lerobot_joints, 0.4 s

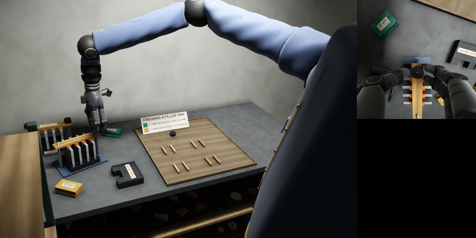R joints 101 25 -122 72 -66 17 -18, 943 -223 999, 1 1 -100, -92 40 0, 35, tips 0 -30 176, 15 28 178, -15 28 178. Torso joints 818. Camera 97 611 1654, 41 -78 -46, -87 -49 5
{"j1.pos": 101.2, "j2.pos": 24.5, "j3.pos": -121.6, "j4.pos": 72.2, "j5.pos": -66.5, "j6.pos": 17.4, "j7.pos": -17.8, "grip.pos": 23, "thumb_x.pos": 0.0, "thumb_y.pos": -29.7, "thumb_z.pos": 176.2, "index_x.pos": 15.2, "index_y.pos": 28.1, "index_z.pos": 177.9, "middle_x.pos": -15.2, "middle_y.pos": 27.8, "middle_z.pos": 178.1, "t1.pos": 817.9}

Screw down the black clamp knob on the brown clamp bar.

{"j1.pos": 105.4, "j2.pos": 22.0, "j3.pos": -130.8, "j4.pos": 73.8, "j5.pos": -59.1, "j6.pos": 22.6, "j7.pos": -61.0, "grip.pos": 23, "thumb_x.pos": 0.0, "thumb_y.pos": -29.8, "thumb_z.pos": 176.2, "index_x.pos": 15.2, "index_y.pos": 28.3, "index_z.pos": 178.0, "middle_x.pos": -15.2, "middle_y.pos": 27.7, "middle_z.pos": 178.1, "t1.pos": 817.1}
